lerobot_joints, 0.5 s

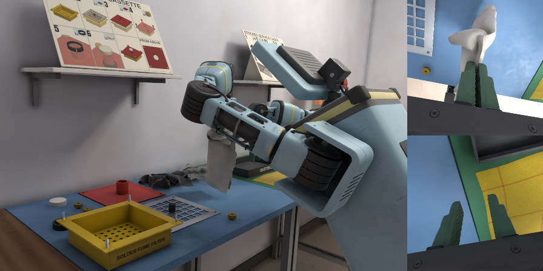R joints 131 41 -87 96 -84 97 -124, 544 -215 103, -1 -1 -100, 0 -100 1, 34. L joints 146 17 -84 81 110 -105 68, 520 62 247, 0 -1 -100, 1 -100 1, 3. Torso joints 304. Base. Camera -237 998 410, 66 -74 -15, -74 -67 4
{"right_j1.pos": 130.7, "right_j2.pos": 41.1, "right_j3.pos": -87.3, "right_j4.pos": 96.3, "right_j5.pos": -83.8, "right_j6.pos": 97.3, "right_j7.pos": -124.5, "right_grip.pos": 31, "left_j1.pos": 145.9, "left_j2.pos": 17.5, "left_j3.pos": -83.9, "left_j4.pos": 81.3, "left_j5.pos": 109.8, "left_j6.pos": -105.0, "left_j7.pos": 68.4, "left_grip.pos": 3, "t1.pos": 303.6, "forward.pos": 0.0, "left.pos": 0.0, "turn_left.pos": 0.0}

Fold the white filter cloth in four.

{"right_j1.pos": 130.8, "right_j2.pos": 41.1, "right_j3.pos": -87.3, "right_j4.pos": 96.3, "right_j5.pos": -83.8, "right_j6.pos": 97.3, "right_j7.pos": -124.4, "right_grip.pos": 31, "left_j1.pos": 146.5, "left_j2.pos": 24.4, "left_j3.pos": -83.0, "left_j4.pos": 84.8, "left_j5.pos": 110.3, "left_j6.pos": -107.5, "left_j7.pos": 65.7, "left_grip.pos": 0, "t1.pos": 303.2, "forward.pos": -0.2, "left.pos": 0.2, "turn_left.pos": 0.0}
